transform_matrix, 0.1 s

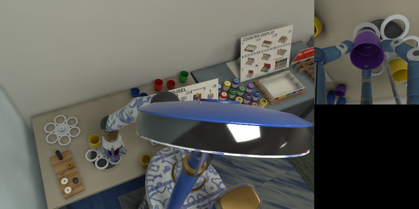R 305 278 143, 0 0 -100, 70 72 0, 49, tips 0 -32 146, 29 16 146, -28 16 146. Base. Camera -230 369 1298, 51 -28 -82, -39 -92 7
matrix: -0.718 0.696 0.001 0.305 0.696 0.718 0.000 0.278 -0.001 0.001 -1.000 0.143; gripper: 0.049; thumb: 0.000 -0.032 0.146; index: 0.029 0.016 0.146; middle: -0.028 0.016 0.146
base: 0.000 0.000 0.000

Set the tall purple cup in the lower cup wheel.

matrix: -0.718 0.696 0.001 0.305 0.696 0.718 0.000 0.277 -0.001 0.001 -1.000 0.140; gripper: 0.035; thumb: 0.000 -0.024 0.144; index: 0.019 0.011 0.143; middle: -0.017 0.010 0.143
